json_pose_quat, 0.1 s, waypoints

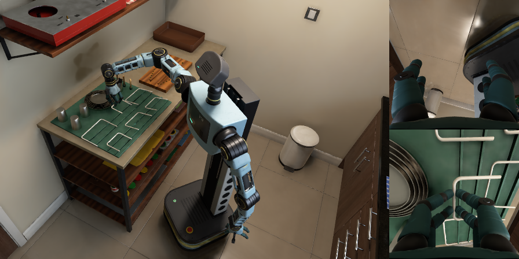R 378 -534 927, -8 11 -99, -57 81 14, 0, tips 19 -7 131, 19 9 131, -19 8 131, -19 -8 130. L -63 328 447, -31 -5 -95, 70 -68 -19, 112, tips 19 66 131, 19 -66 131, -19 -66 131, -19 66 131. Base. Camera 667 832 2128, -38 -59 -72, -89 45 10
{"right": {"position": [0.378, -0.534, 0.927], "rotation": [0.020, 0.299, -0.952, -0.066], "gripper": 0.000, "thumb": [0.019, -0.007, 0.131], "index": [0.019, 0.009, 0.131], "middle": [-0.019, 0.008, 0.131], "ring": [-0.019, -0.008, 0.130]}, "left": {"position": [-0.063, 0.328, 0.447], "rotation": [0.039, -0.904, -0.396, 0.156], "gripper": 0.112, "thumb": [0.019, 0.066, 0.131], "index": [0.019, -0.066, 0.131], "middle": [-0.019, -0.066, 0.131], "ring": [-0.019, 0.066, 0.131]}, "base": [0.000, 0.000, 0.000]}

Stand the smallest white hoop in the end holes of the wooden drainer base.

{"right": {"position": [0.377, -0.533, 0.960], "rotation": [0.020, 0.303, -0.951, -0.065], "gripper": 0.001, "thumb": [0.019, 0.003, 0.126], "index": [0.019, -0.009, 0.122], "middle": [-0.019, -0.008, 0.122], "ring": [-0.019, 0.008, 0.122]}, "left": {"position": [-0.063, 0.328, 0.448], "rotation": [0.034, -0.905, -0.395, 0.156]}, "base": [0.000, 0.000, 0.001]}
